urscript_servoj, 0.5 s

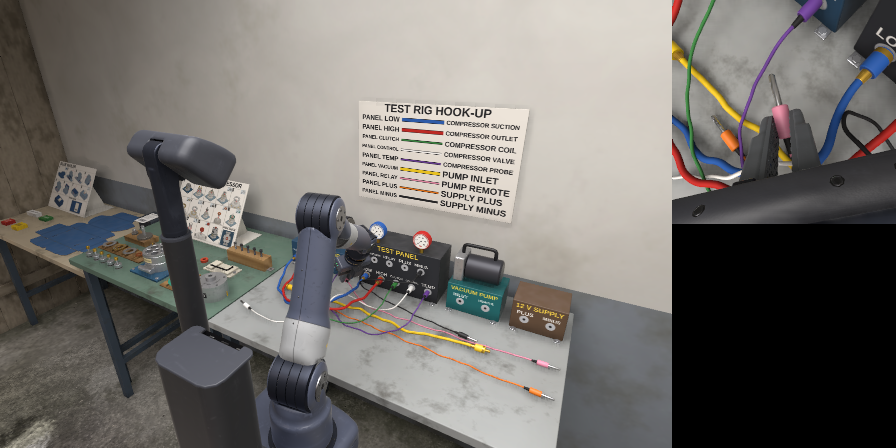R joints -9 30 88 33 45 -70, 552 166 911, 26 43 -86, 86 -52 0, 13. Torso joints 410. Base. Camera -466 -441 1643, 77 49 -41, 52 -85 -3
servoj([-0.1578, 0.5323, 1.5438, 0.5750, 0.7916, -1.2222])
rq_move(225)
set_torso([0.410])
set_base([0.000, 0.000, 0.0000])

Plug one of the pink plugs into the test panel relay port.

servoj([-0.1365, 0.4467, 1.5924, 0.4153, 0.6808, -0.7981])
rq_move(255)
set_base([0.000, 0.000, -0.0001])
